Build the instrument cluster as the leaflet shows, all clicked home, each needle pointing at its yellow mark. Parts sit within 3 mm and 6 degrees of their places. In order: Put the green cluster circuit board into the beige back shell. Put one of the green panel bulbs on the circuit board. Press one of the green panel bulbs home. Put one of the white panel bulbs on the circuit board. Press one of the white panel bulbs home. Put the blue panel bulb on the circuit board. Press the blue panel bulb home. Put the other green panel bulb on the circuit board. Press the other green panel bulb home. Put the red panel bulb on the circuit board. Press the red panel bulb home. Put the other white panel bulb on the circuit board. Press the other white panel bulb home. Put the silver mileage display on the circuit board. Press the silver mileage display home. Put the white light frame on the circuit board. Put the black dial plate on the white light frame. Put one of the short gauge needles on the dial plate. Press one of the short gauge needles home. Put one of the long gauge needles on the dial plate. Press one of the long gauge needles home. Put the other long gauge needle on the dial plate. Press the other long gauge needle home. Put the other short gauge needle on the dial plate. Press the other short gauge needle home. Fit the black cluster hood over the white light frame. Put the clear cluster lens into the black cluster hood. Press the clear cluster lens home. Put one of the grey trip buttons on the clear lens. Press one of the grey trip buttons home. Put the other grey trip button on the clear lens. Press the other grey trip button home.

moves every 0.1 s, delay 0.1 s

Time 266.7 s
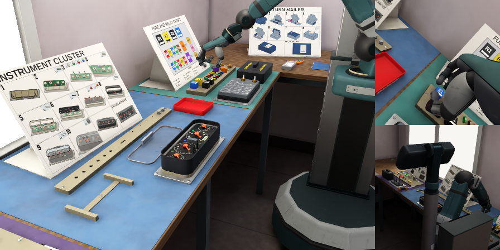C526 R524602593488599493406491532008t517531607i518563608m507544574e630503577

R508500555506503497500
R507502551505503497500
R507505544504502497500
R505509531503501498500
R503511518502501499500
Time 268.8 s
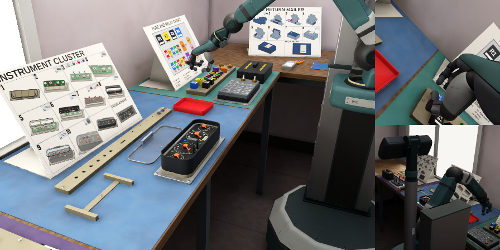C526 R511606582494600502407493535008t517531607i518563608m507544574e611506548

B570500501
B572500501
B573500500
B574500500
B573500500
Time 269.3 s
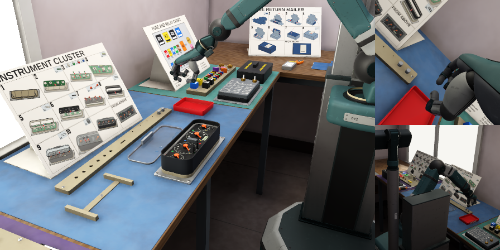C526 R495606547494600502407493535008t517531607i518563608m507544574e595506514

B572500500
B569500500
B566500500
B561500501
B557500500
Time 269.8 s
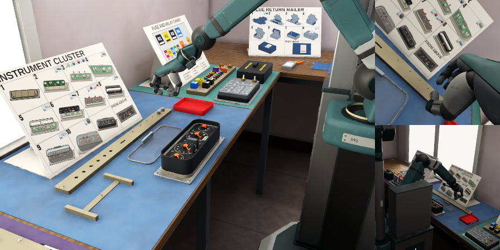C526 R480606515494600502407493535008t518531607i518563608m507544574e580506481

B551500500
B544500500
B538500501
B531500500
B523500500
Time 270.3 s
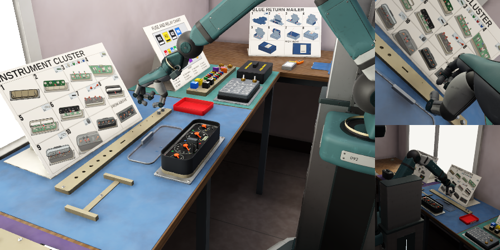C526 R471606494494600502407493535008t518531607i518563608m507544574e571506461

B515500500
hold
hold
hold
hold
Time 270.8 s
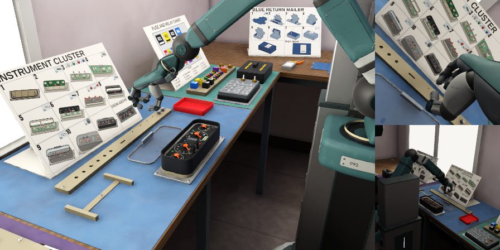C526 R469606491494600502407493535008t517531607i518563608m507544574e569506457

hold
hold
R500506500
R499513499
R499523499
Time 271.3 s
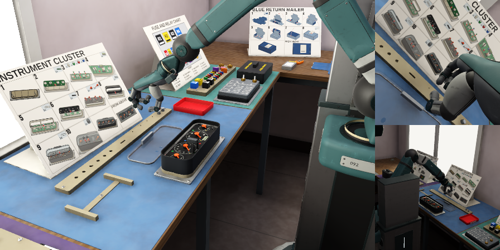C526 R469608491494600502407493535008t518531607i518563608m507544574e568507458

R499529499
R500530499
R500527500
R501520500
R500513500
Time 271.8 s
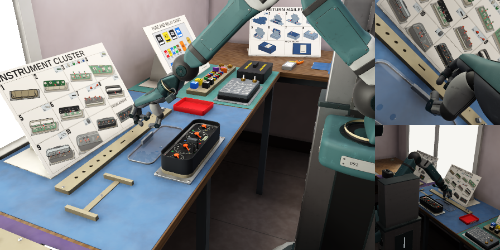C526 R469622490494600502407493535008t517531607i518563608m507544574e562512460

R500506500
hold
hold
hold
R500509500
R500517500
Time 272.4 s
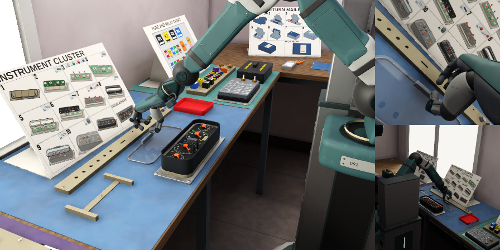C526 R469624490494600502407493535008t517531607i518563608m507544574e560514461

R500518500
R501515500
R501509500
hold
hold
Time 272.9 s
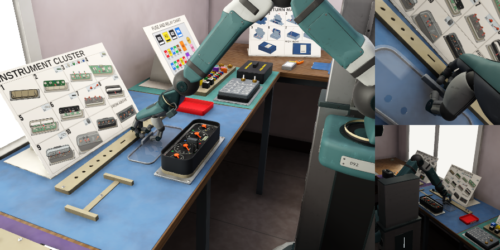C526 R469631490494600502407493535008t517531607i518563608m507544574e557517462

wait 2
Rt500505500i500495500
hold
Ri500495500
Ri501495500
Rt500501500i501495500
Rt500498500i501495500
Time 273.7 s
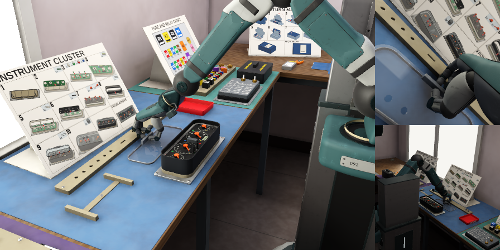C526 R469631490494600502407493535000t518535607i519557608m507544574e557517462

R500500500t501502498i501496497m500500499
Rt501508495i501492494m500500497
Rt502513492i502489492
Ri502490493m500500497
R500495500t502514493i503488493m500500497
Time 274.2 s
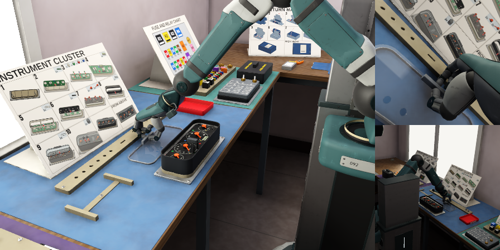C526 R469632491494600502407493535000t518535606i519555607m507544571e557517462

R500487500i502487493m500500497
R500475500t501514492m500500497
R500464500m500500497
R505457499
R514456497m500500497
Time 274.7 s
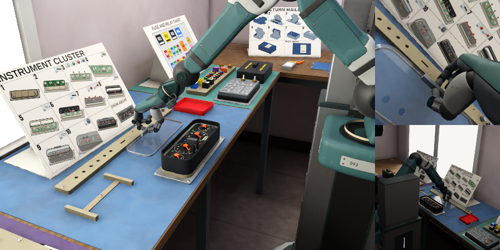C526 R469620491493600502407493535000t518535607i519554608m507544567e564510459

R526464494
R537476491500501500500
R544487489m500501498
R547495489500502499500
R544501490
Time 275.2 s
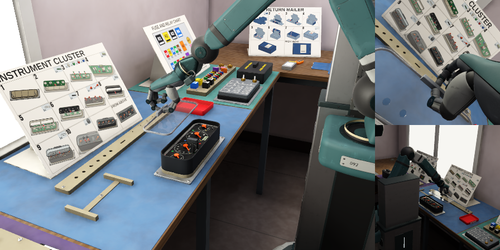C526 R486606487493600503407492536000t518536607i519554608m507544564e583498453

R538506491499502499500
R528508494
R517510497
R508509498
hold
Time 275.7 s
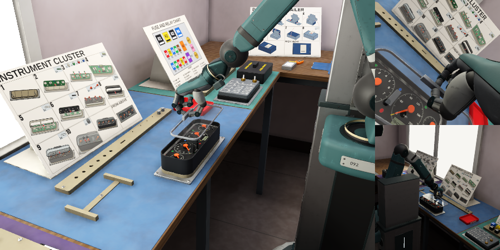C526 R501609483493600502408493538000t518536607i519554608m507545563e589495451

hold
hold
B505500500
B517500499
B532500497
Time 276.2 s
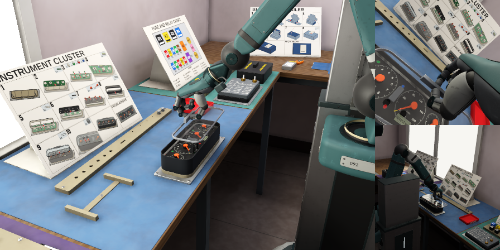C526 R501610482494600502408493538000t518536607i519554608m507545563e588495448

B541500496
R500500500 B540500497
B530500498
R501500501500500500500
hold
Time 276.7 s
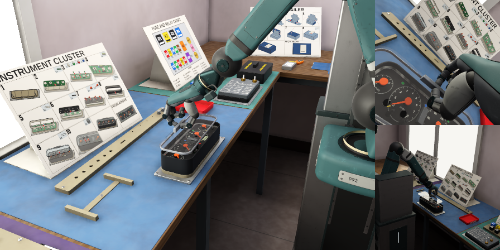C526 R494610466494600503408493539000t518536607i519554608m507545563e581495434

R501499502
hold
hold
hold
hold
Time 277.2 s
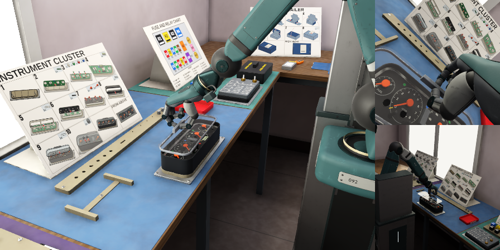C526 R494610467494600503408493539000t518536607i519554608m507545563e581495434

hold
R503497507500502499500
R506495514500503498500
R505501514500503499500
R504509509500502499500
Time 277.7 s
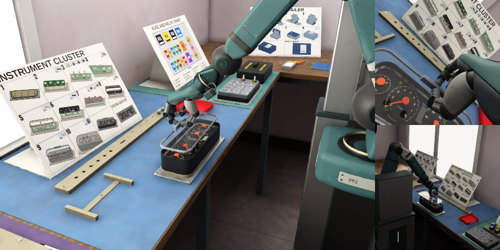C526 R496609471495600503409494542000t518536607i519554608m507545563e582495435

R502509505
hold
hold
hold
R500505500
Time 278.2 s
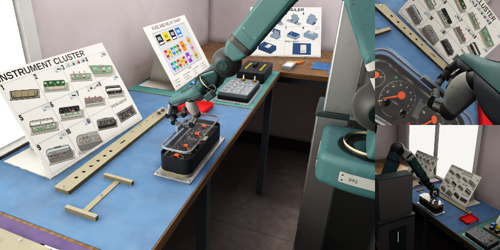C526 R496612472496600503410495543000t518536607i519554608m507545563e580496436

R500509500499501500500
R500510500
R500507500
R501504500
hold
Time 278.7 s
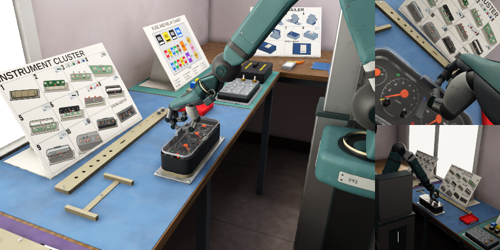C526 R496616472496600502410495544000t518536607i519554608m507545563e578497438

hold
hold
R500502500
R499505500
hold
R500501500
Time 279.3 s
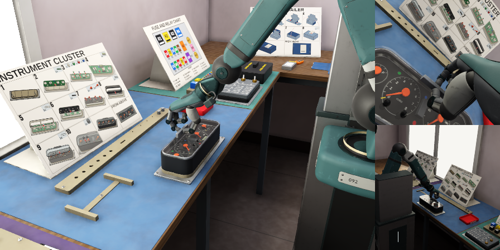C526 R496617472496600502410495544000t518536607i519554608m507545563e576498438

hold
hold
R500500500t501511493i501491494
Rt500504498i500497498
Rt500499500i500501500
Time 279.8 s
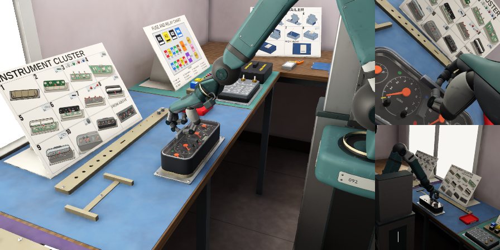C526 R496617472496600502410495544000t517535606i519554608m507545563e576498438

Rt500496500i500503500
Rt501494502i500505500
Rt500491500i499512499m500499505
Rt500496500i499509500m500498507
Rt500497499m500498508
R500499500t500501499i500501500m499500506
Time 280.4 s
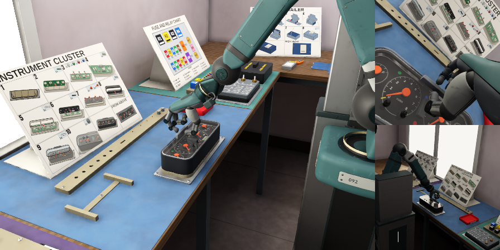C526 R496617472496600502410495544012t518528607i518565608m507543568e576498438

R500492500501500501500t500501500i500499500m499501504
R500485500501500503500m500501503
R502487499504500507500
R503494498506500512500m500500501
R503501498506500513500
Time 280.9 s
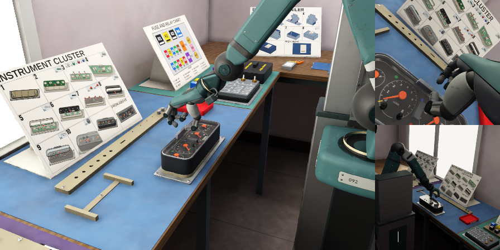C526 R497612472488599506411487543011t518529607i518565608m506543574e581496436

R502506499505500511500
R501511499503500506500
R500515500502500503500
R500514500
R501514499
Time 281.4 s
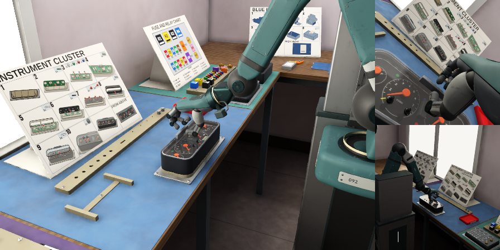C526 R497616472475596512413472542010t518529606i518565608m506543574e576498438

R500514500
R500513500500500500500
R499513500
Rt499497502
R499511500t499496502
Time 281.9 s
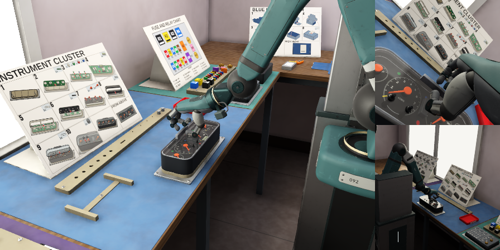C526 R497616472477597511413474542008t518531605i518565608m506543574e576498438

R499505500
R499497500t499495502
R499491500
R500488499
R500491499t500501500
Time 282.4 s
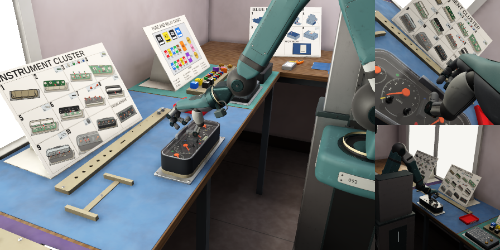C526 R497614472476596512413473542013t517527607i518565608m506543574e579497437

Rt500502499
hold
hold
hold
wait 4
R498493505500501499500t500501500
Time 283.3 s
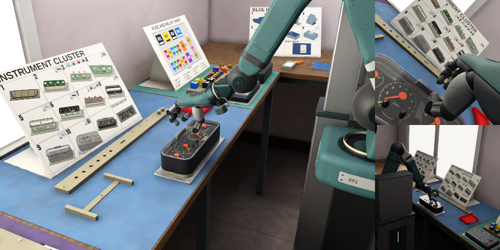C526 R497612472475596512413472542011t517528606i518565608m506543574e580496436

R496486512500502499500
R491485527499505498500
R487489540498507497500
R484494549498508496500
R484497552498507496500
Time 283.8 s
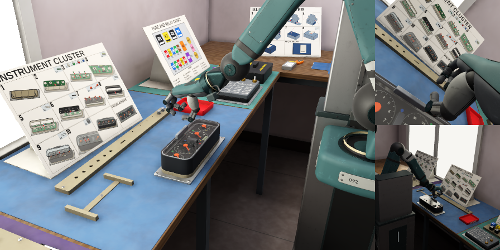C526 R492607485480597511416477549010t517529606i518565608m506543574e579497440

R484499553498507496500
R484500554498507496500
R484500554498507497500
R484500554498506497500
R484501553498506497500
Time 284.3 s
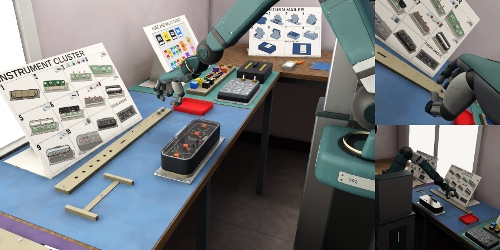C526 R483607512488599509421485560010t517529606i518565608m506543574e569505453

R484504553498505497500
R485513550498505497500
R487523544498504497500
R492532529
R497535515500501500500
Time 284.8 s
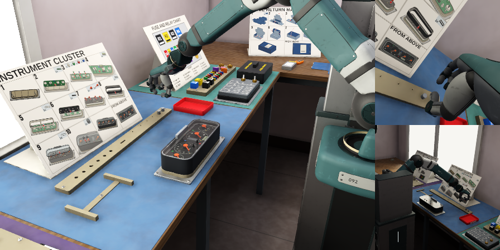C526 R476614536495600504426494567010t517529606i518565608m506543574e558521467

R500530505
R500521502
R500510500
hold
hold
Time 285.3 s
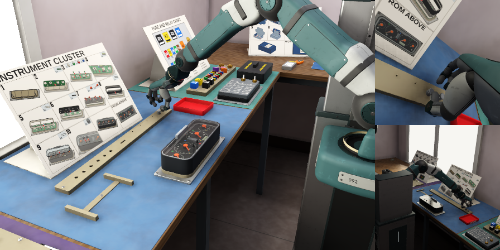C526 R475625539495600505426493567010t517529606i518565608m506543574e556525470

hold
hold
R500507500
R500513500
R500514500
